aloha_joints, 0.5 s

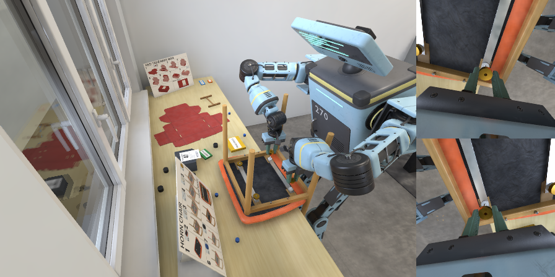R joints 114 25 -123 128 75 -63 18, 308 -102 115, 1 -1 -100, 100 -4 1, 29. L joints 112 27 -120 129 74 -67 17, 306 109 117, 0 1 -100, -100 -5 0, 29. Torso joints 472. Base. Camera 807 709 945, -15 -77 -62, -97 24 -6
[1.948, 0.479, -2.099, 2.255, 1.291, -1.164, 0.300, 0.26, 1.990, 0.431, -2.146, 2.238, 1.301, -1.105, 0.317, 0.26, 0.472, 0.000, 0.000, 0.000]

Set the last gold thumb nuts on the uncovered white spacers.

[1.925, 0.492, -2.125, 2.247, 1.250, -1.149, 0.298, 0.00, 1.972, 0.425, -2.183, 2.234, 1.254, -1.081, 0.339, 0.00, 0.472, 0.000, 0.000, 0.000]
